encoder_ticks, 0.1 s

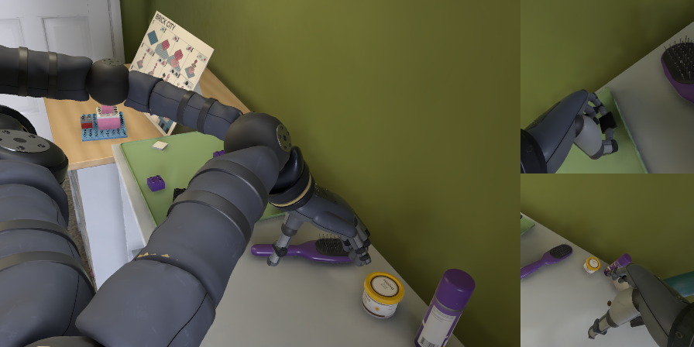R joints 68 109 -57 135 -108 73 -120, 370 -450 1050, 0 0 -100, 88 -48 0, 96, tips 15 -12 123, 21 106 124, 4 106 125, -13 107 122, -28 104 102. L joints 77 -15 -93 47 50 -58 58, 626 -192 864, 0 0 -100, -96 29 0, 16, tips 17 -25 107, 17 -67 107, 6 -44 63, -10 -41 57, -22 -42 51. Torso joints 677. Base. Camera -37 -701 1492, 62 56 -56, 71 -70 9
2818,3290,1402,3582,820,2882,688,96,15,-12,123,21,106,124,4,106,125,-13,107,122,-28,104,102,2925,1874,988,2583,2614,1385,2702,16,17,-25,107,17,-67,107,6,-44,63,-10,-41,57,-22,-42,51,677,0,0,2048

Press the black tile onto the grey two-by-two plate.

2818,3290,1404,3582,820,2883,688,96,15,-12,123,21,106,124,4,106,125,-13,107,122,-28,104,102,2952,1903,990,2641,2624,1353,2729,1,17,-30,104,18,-62,106,6,-45,63,-10,-42,56,-21,-41,52,676,0,0,2048
